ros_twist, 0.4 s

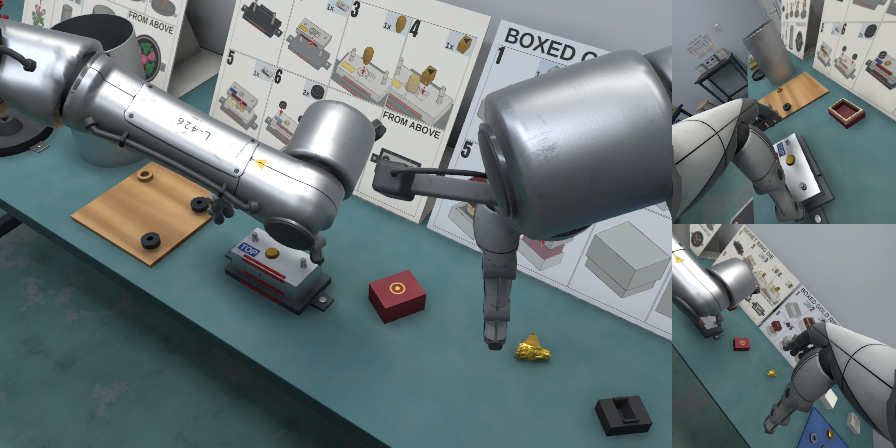R 384 -411 282, 0 0 -100, 100 0 0, 104, tips 9 -10 133, 25 112 135, 7 113 135, -11 113 131. L 573 -141 83, 10 -1 -99, -32 -95 -2, 104, tips 8 20 127, 25 -122 129, 7 -123 129, -11 -123 126. Base. Camera -11 -396 688, 70 21 -69, 28 -96 -1

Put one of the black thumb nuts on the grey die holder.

right_twist: {linear: {x: 0.000, y: 0.000, z: 0.000}, angular: {x: 0.00, y: 0.00, z: 0.00}}
right_gripper: {position: 0.104}
right_thumb: {thumb_x: 0.000, thumb_y: 0.000, thumb_z: 0.000}
right_index: {index_x: 0.000, index_y: 0.000, index_z: 0.000}
right_middle: {middle_x: 0.000, middle_y: 0.000, middle_z: 0.000}
right_ring: {ring_x: 0.000, ring_y: 0.000, ring_z: 0.000}
left_twist: {linear: {x: 0.000, y: 0.000, z: 0.000}, angular: {x: 0.00, y: 0.00, z: 0.00}}
left_gripper: {position: 0.089}
left_thumb: {thumb_x: 0.003, thumb_y: -0.018, thumb_z: 0.012}
left_index: {index_x: -0.018, index_y: 0.020, index_z: 0.012}
left_middle: {middle_x: -0.005, middle_y: 0.157, middle_z: -0.054}
left_ring: {ring_x: -0.002, ring_y: 0.141, ring_z: -0.027}
cmd_vel: {linear: {x: 0.000, y: 0.000}, angular: {z: 0.000}}
